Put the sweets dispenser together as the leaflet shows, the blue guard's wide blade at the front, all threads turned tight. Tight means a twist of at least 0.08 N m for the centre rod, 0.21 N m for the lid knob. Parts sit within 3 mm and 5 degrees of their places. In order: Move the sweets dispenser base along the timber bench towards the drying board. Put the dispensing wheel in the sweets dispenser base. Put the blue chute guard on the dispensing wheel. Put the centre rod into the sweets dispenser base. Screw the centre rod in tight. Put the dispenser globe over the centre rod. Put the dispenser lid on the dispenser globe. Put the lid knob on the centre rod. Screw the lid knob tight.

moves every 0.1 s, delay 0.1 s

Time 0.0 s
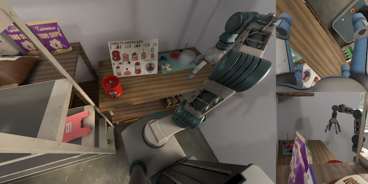C557 R603604352500600500407500463160t500407658i593500658m500593658r407500658e569548294

hold
R500497500e500497500
R500490500e500490500
R500482500e499482500
R500476500e497478500
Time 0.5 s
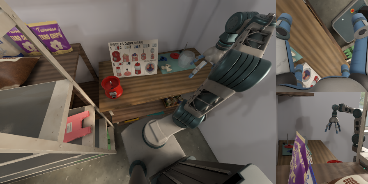C557 R603604352500600500407500463160t500407658i593500658m500593658r407500658e569549294

R500476500e499477500
R499481500e503481500
R500490500e503489500
hold
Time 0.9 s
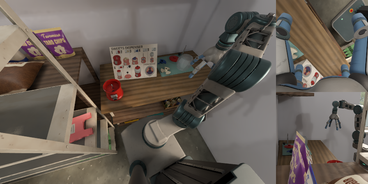C557 R603604352500600500407500463160t500407658i593500658m500593658r407500658e569549294

hold
hold
hold
R488502500500501500500e511502495
R474504501500503500500e519504491
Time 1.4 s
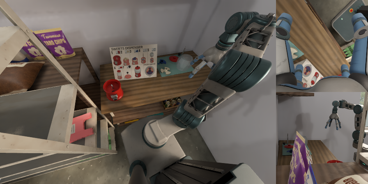C557 R603604352500600500407500463160t500407658i593500658m500593658r407500658e569548294

R461506500500505500500e518506493
R450509501500507501500e509509498
R442512502500509501500
R437513502500510501500
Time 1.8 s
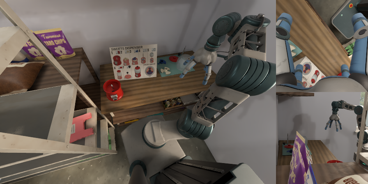C557 R588606353501600500405501469160t500407658i593500658m500593658r407500658e575551292

R434513501500512501500
R431512501500513501500
R430512502500514502500
R431512502500515502500
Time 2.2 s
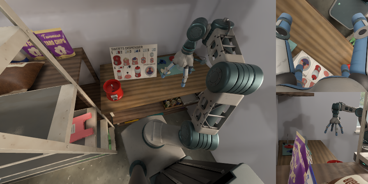C557 R561611355501600500401501486160t500407658i593500658m500593658r407500658e569555293

R431512502500516501500
R431512502500516501500
R431511502501515501500
R432511502501515501500
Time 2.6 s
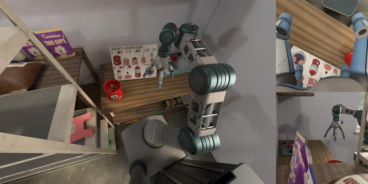C557 R531616356501600499400501510160t500407658i593500658m500593658r407500658e558560298

R432511502500515501500
R432511502500515501500
R433511502500514500500
R432510502501514500500
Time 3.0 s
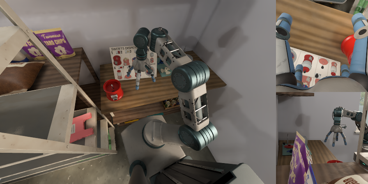C557 R502621357500600499405500532160t500407658i593500658m500593658r407500658e545565305

R432511503501513501500
R432511502501511501500
R435510503501509501500
R437509503501508500500
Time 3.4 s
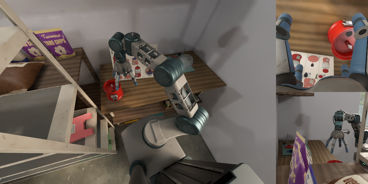C557 R473626359500600499413501550160t500407658i593500658m500593658r407500658e529569317

R448508503501506500500
R461506502
R478502501
R492500502
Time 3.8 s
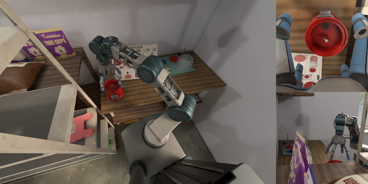C557 R451630359501600500418501558160t500407658i593500658m500593658r407500658e513574326

hold
R501500501500500501500
hold
hold
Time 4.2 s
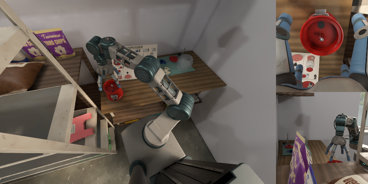C557 R448630360500600500418500557160t500407658i593500658m500593658r407500658e511574326

hold
hold
R501509501
R501518502
R501525501
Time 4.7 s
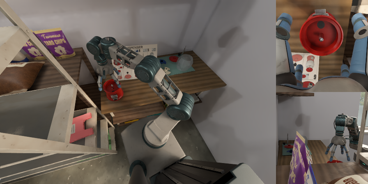C557 R448632360500600500418500557160t500407658i593500658m500593658r407500658e511575326

R500527501
R500528500
R500525500
R500518500
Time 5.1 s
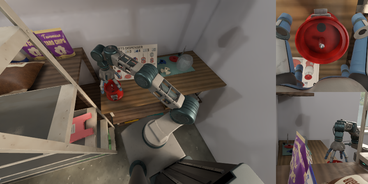C557 R449643361500600500418500557160t500407658i593500658m500593658r407500658e510587326

R500512500
R500509500
R500508500
R500505500
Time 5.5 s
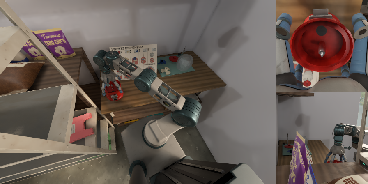C557 R449649361500600500418500557160t500407658i593500658m500593658r407500658e510593325

hold
hold
Rt500506500i494500500m500494500r506500500
Rt500512500i488500500m500488500r512500500
Rt500511500i489500500m500489500r511500500
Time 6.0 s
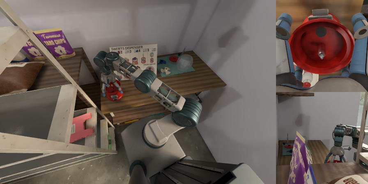C557 R449650361500600500418500557160t500408658i592500658m500592658r408500658e510594325

Rt500511499i489500499m500489499r511500499
Rt500511500i489500500m500489500r511500500
Rt500511500i489500500m500489500r511500500
Rt500504501i494500501m500494501r506500501
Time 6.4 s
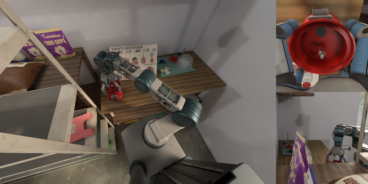C557 R449650361500600500418500557136t500423657i578500657m500578657r422500657e510594325

Rt500514501i479500502m500479502r521500502
Rt500524501i464500500m500463500r536500500
Rt500527500i459500499m500459499r541500499
R500499500
R500494500
R500489500
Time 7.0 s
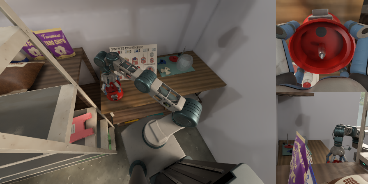C557 R449650360500600500418500557131t500425657i575500658m500575658r425500658e510594325

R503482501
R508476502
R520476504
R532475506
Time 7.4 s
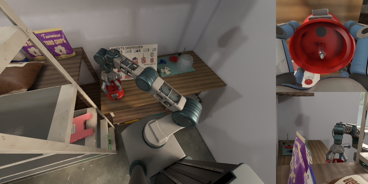C557 R451646361500600500418500557131t500425657i575500658m500576658r425500658e512590325

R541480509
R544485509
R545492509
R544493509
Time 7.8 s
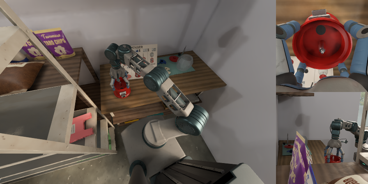C557 R468642364500600500418500557132t500425657i576500658m500577658r424500658e522586321

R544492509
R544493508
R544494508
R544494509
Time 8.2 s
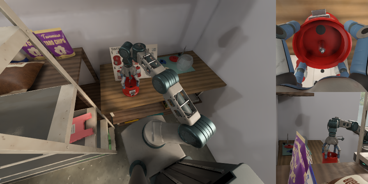C557 R487642368500600500418500557132t500425657i576500658m500577658r424500658e532585317

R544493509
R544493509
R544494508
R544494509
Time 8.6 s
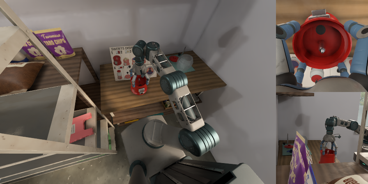C557 R506642372500600500418500557132t500425657i576500658m500577658r424500658e541585315

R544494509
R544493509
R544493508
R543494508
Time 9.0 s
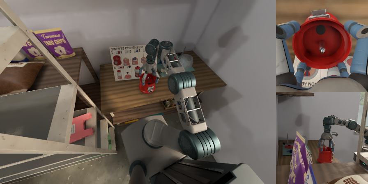C557 R525642376500600500418500557132t500425657i576500658m500577658r424500658e550586314

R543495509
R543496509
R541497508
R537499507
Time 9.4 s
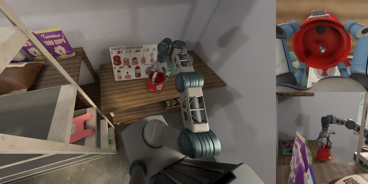C557 R543643380500600500418500557132t500425657i576500658m500577658r424500658e559586315

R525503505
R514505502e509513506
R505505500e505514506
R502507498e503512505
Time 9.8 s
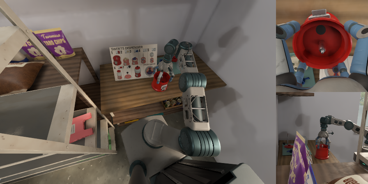C557 R553646382500600500418500557132t500426657i576500658m500577658r424500658e566589318

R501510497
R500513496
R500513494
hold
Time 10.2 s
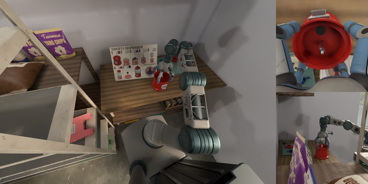C557 R553646384500600501418499558132t500426657i575500658m500577658r423500658e567590320

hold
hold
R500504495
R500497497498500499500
